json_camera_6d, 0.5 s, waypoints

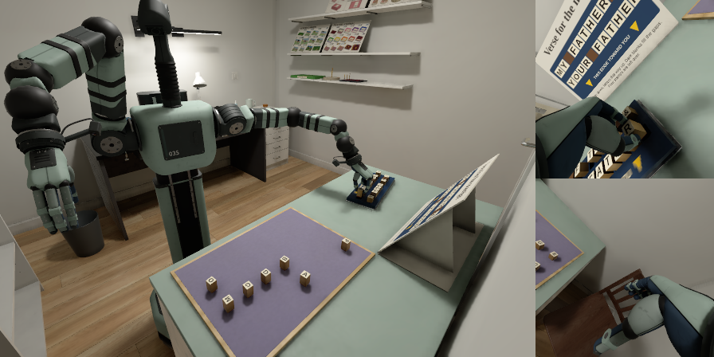R -363 60 462, 1 89 45, 52 38 -76, 81, tips 13 -10 103, 18 89 104, 3 90 105, -11 90 102. L 384 48 1026, 1 89 45, -79 -27 54, 7, tips 13 -25 104, 13 -52 105, 6 -38 53, -8 -37 47. Base. Camera 561, -1 -89 -45
{"right": {"position": [-0.363, 0.060, 0.462], "rotation": [0.853, -0.240, 0.464, 0.522, 0.382, -0.763], "gripper": 0.081, "thumb": [0.013, -0.010, 0.103], "index": [0.018, 0.089, 0.104], "middle": [0.003, 0.090, 0.105], "ring": [-0.011, 0.090, 0.102]}, "left": {"position": [0.384, 0.048, 1.026], "rotation": [-0.608, 0.362, -0.707, -0.794, -0.270, 0.545], "gripper": 0.007, "thumb": [0.013, -0.025, 0.104], "index": [0.013, -0.052, 0.105], "middle": [0.006, -0.038, 0.053], "ring": [-0.008, -0.037, 0.047]}, "base": [0.000, 0.000, 0.000]}

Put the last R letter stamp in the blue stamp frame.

{"right": {"position": [-0.363, 0.059, 0.462], "rotation": [0.853, -0.240, 0.464, 0.522, 0.381, -0.763], "gripper": 0.081, "thumb": [0.013, -0.010, 0.103], "index": [0.018, 0.089, 0.104], "middle": [0.003, 0.090, 0.105], "ring": [-0.011, 0.090, 0.102]}, "left": {"position": [0.382, 0.048, 1.025], "rotation": [-0.604, 0.362, -0.709, -0.797, -0.269, 0.541], "gripper": 0.000, "thumb": [0.014, -0.040, 0.099], "index": [0.015, -0.038, 0.100], "middle": [0.006, -0.038, 0.053], "ring": [-0.008, -0.036, 0.047]}, "base": [0.000, 0.000, 0.000]}
